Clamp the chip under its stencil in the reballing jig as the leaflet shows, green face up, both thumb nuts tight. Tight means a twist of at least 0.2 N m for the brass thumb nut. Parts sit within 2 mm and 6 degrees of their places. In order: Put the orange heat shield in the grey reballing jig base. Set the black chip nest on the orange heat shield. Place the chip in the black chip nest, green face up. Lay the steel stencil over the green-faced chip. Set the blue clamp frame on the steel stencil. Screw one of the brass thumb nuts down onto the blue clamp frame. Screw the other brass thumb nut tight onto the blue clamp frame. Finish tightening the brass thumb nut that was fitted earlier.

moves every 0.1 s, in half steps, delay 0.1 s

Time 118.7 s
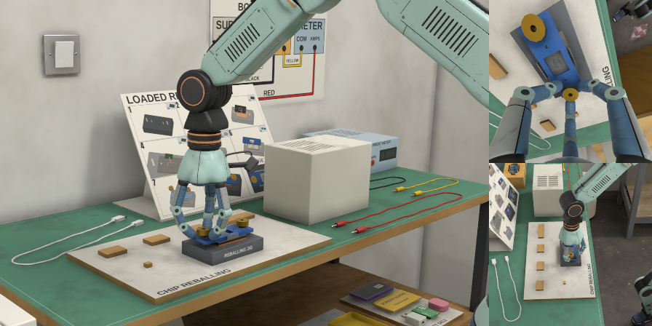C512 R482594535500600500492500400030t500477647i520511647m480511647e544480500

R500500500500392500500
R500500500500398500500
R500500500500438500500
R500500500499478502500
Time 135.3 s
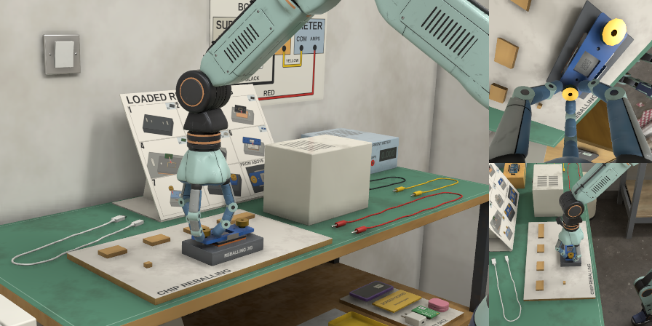C512 R482594535500600500572500431030t500477647i520512647m481512647e543480500

Rt500505500i496497500m504497500
hold
Rt500505500i496497500m504497500
Rt500500499i495497500m502499500
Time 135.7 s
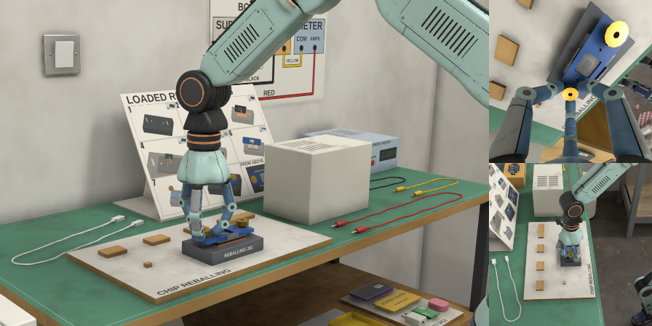C512 R482594535500600500573500432024t500480647i517510647m483510647e543480500

Rt500504498i496498498m504498498
R500500500t500507497i492496496m508495496
Rt500506498i495497497m506496497
Ri495497497
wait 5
R500500500500544500500
R500500500500590500500
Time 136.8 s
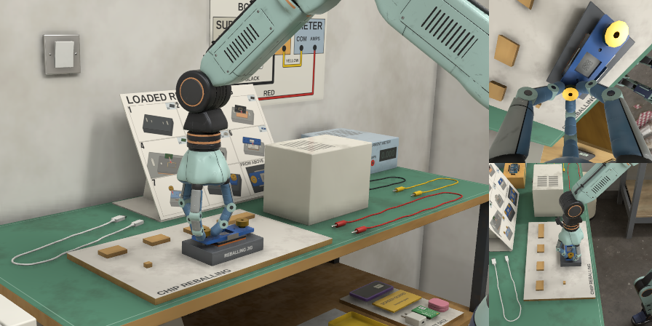C512 R482594535500600500573500432022t500481646i516509646m484510647e543480500

R500500500500608500500i493497497m506495497
R500500500502610501500t500506498
R500500500500608500500i492496496m508494496
R500500500500608500500
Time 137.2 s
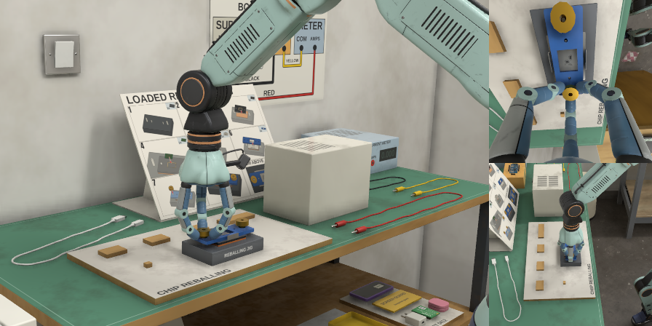C512 R482594535499600500507500400022t500481646i516509646m484510647e544479500

R500500500500610500500
R500500500500608500500t500506497
R500500500500610500500
R500500500500608500500
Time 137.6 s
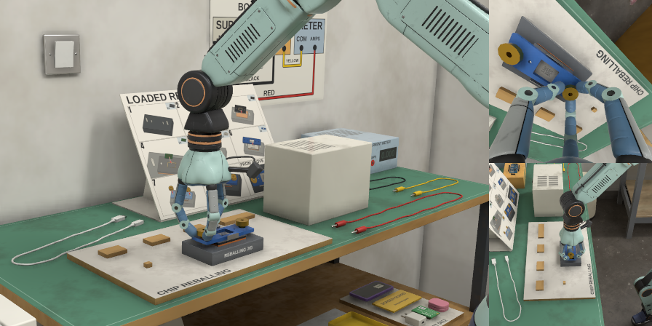C512 R482594535499600500432499427021t500481647i516509646m484509646e544479500

R500500500498606499500
R500500500498608499500
R500500500500608500500
R500500500500610500500
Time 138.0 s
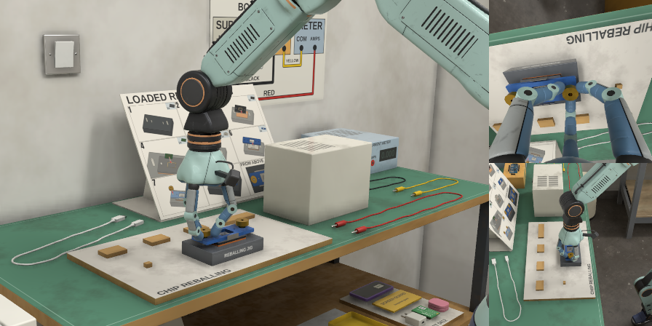C512 R482594535500600500400500499021t500481646i516509646m484509646e543480500

R500500500500610500500
R500500500500610500500
R500500500500610500500
R500500500500610500500
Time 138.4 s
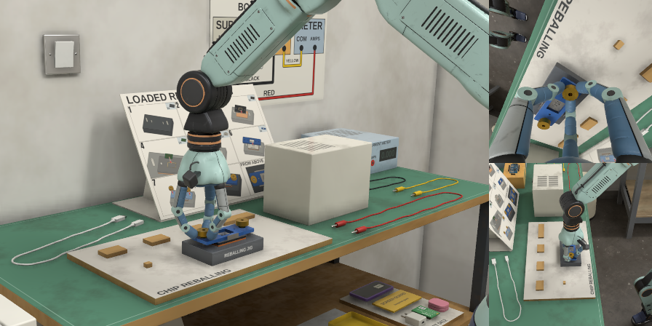C512 R482594535499600500432500573021t500481646i516509646m484509646e544480500

R500500500500610500500
R500500500500610500500
R500500500500610500500
R500500500500608500500
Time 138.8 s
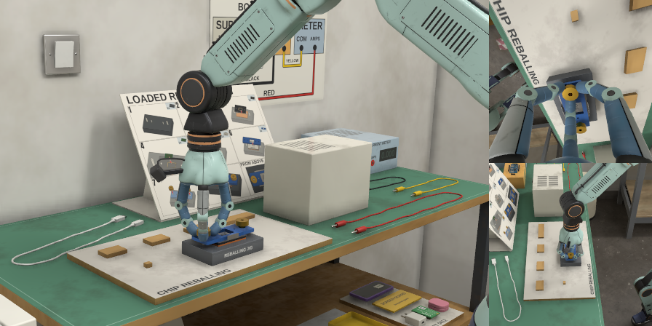C512 R482594535500600500507500600021t500481646i516509646m484509646e543480500

R500500500500608500500
R500500500500608500500
R500500500500608500500
R500500500500608500500
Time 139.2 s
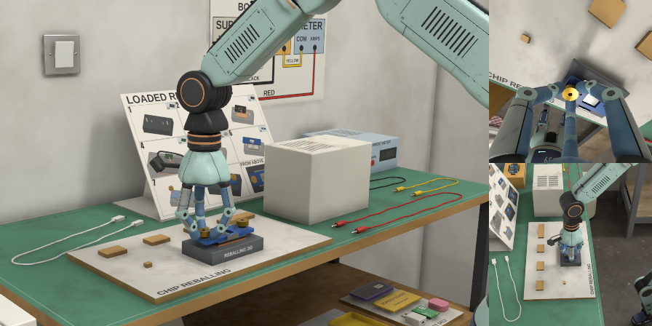C512 R482594535500600500578501562021t500481646i516509646m484509646e543480500

R500500500501610498500
R500500500501602498500t500505498i494497497m505495497
R500500500500564500500t500502499i498499499m502498499
R500500500t500499500i501501500m499501500
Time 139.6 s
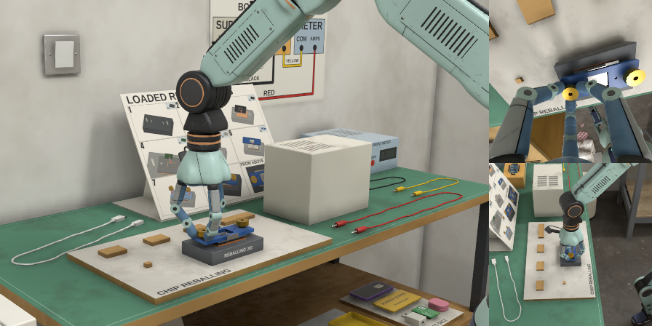C512 R482595535500600500599500488021t500481646i516509646m484509646e543480500

R500500500500504500500t500497500i503502500m497502500
Rt500497500
hold
R500500500500492500500
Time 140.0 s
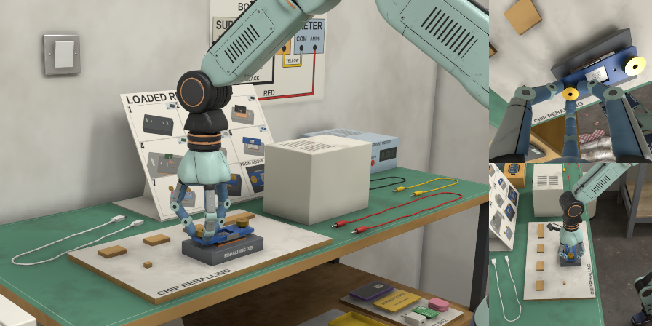C512 R482594535500600499597500477027t500479646i519510646m482511646e543480500

R500500500500454500500
R500500500500414500500
R500500500500394500500m499500500
R500500500500392500500
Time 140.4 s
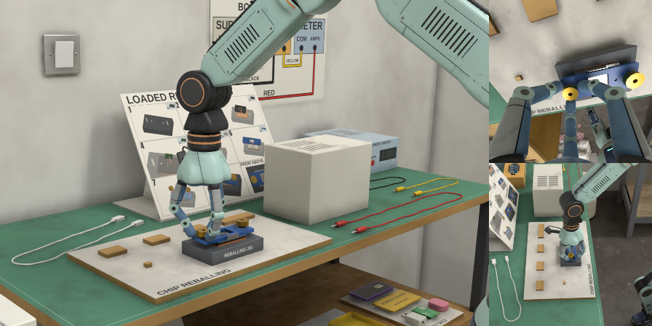C512 R482594535500600499599500511029t500478646i520511646m481511646e543480500

R500500500500392500500
R500500500499392502500
R500500500499390502500
R500500500500392500500
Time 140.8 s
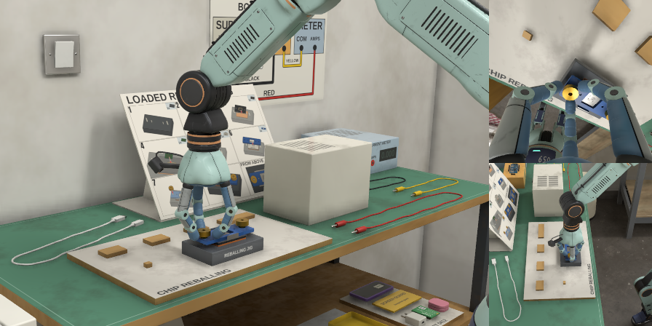C512 R482594535500600500559500581029t500478646i519511646m480511646e543480500

R500500500500392500500
R500500500500390500500
R500500500500390500500
R500500500500390500500
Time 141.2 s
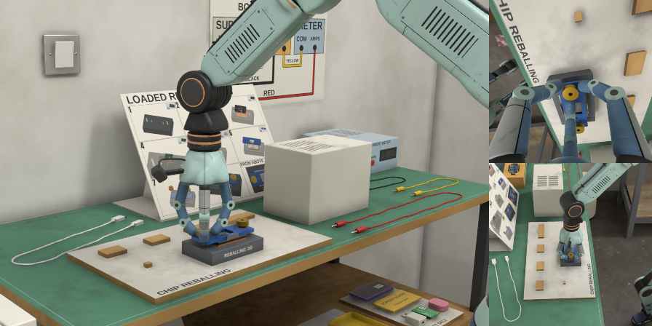C512 R482594535500600500482500598029t500478646i520511646m480511646e544480500

R500500500498394499500
R500500500498394499500
R500500500500390500500
R500500500500392500500
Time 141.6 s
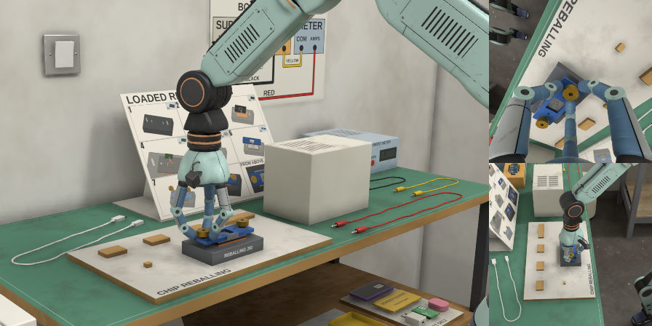C512 R482594535500600500416500554029t500478646i520511646m480511646e543480500

R500500500500392500500
R500500500500392500500
R500500500500392500500t500499500
R500500500500390500500
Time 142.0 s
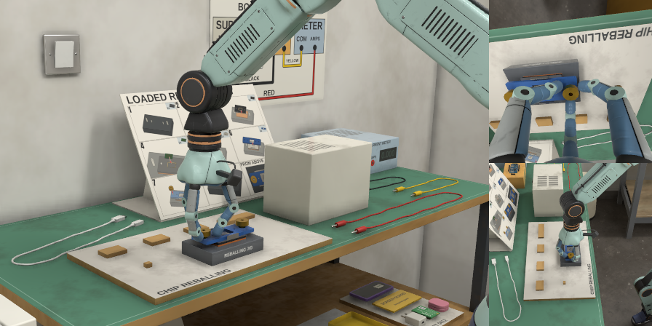C512 R482594535500600500403500475029t500478646i520511646m480511646e544479500

R500500500500394500500
R500498500500392500500
R500500500500392500500
R500500500500392500500
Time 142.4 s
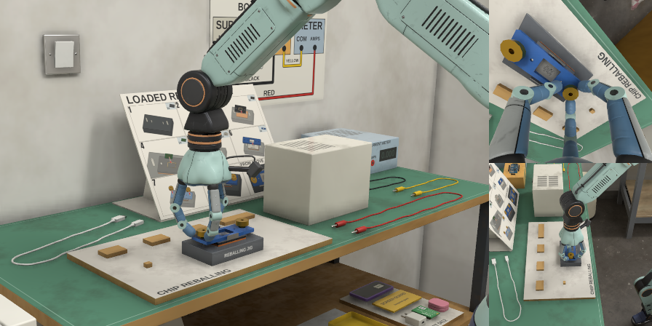C512 R482594535499600500454500411030t500477646i520511646m480511646e544479500

R500500500500392500500
R500500500500392500500
R500500500500392500500
R500500500500398500500
